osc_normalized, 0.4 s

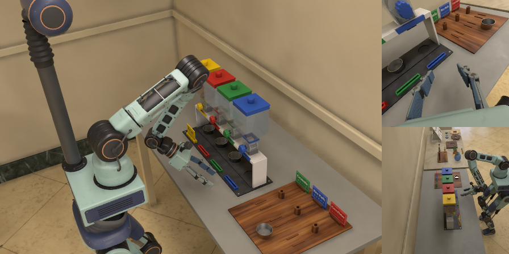R 404 36 812, 60 -45 -66, -56 -83 6, 70. Base. Camera -153 -1119 1945, 32 76 -57, 89 -44 -8

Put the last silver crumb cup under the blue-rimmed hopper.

[-0.016, -0.575, 0.009, -0.001, 0.008, -0.380, -0.06, 0.000, 0.000, 0.000]
